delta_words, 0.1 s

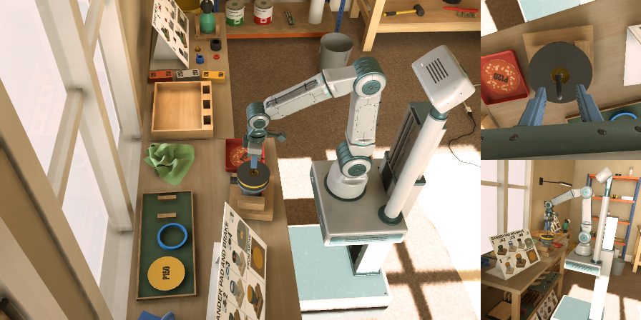R 82 1283 1079, 0 100 1, -11 1 -99, 40. Base. Camera 1530, 2 77 64, 100 -2 0

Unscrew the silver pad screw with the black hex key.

R away 1 cw 2 open 40 B500500500
